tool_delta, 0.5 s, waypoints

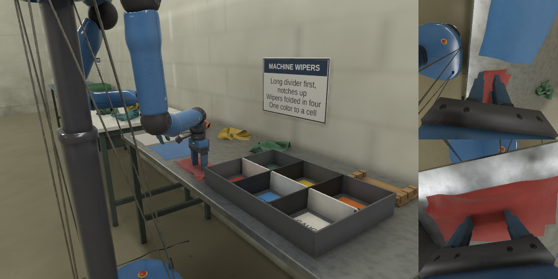R -65 493 1256, 0 100 1, -53 -1 85, 70. L -227 399 1358, 30 94 18, 80 -35 50, 22. Base. Camera 512, -1 29 96, 100 5 0

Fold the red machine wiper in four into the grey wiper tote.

R500500507 L500500500 B500500500
